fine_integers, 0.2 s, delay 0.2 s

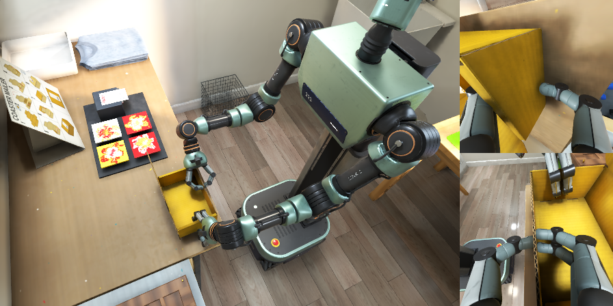R 505 -61 44, 4 79 -61, 100 -4 1, 0, tips 0 -9 128, 12 6 129, -12 6 130. L 577 62 16, 24 -53 -81, 16 85 -51, 11, tips 0 13 128, 12 -15 130, -12 -15 130. Base. Camera 700 420 1028, -30 -49 -82, -90 43 7
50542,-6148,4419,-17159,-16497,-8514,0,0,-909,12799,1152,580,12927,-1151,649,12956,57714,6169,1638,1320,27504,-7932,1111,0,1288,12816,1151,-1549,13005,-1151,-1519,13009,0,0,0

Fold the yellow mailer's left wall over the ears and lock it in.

50211,-6235,3452,-17244,-16410,-8362,0,0,309,11958,1151,-466,12426,-1152,-479,12344,58258,6057,858,2267,25067,-7609,0,0,643,12537,1152,-959,12704,-1151,-876,12687,-13,-6,-1
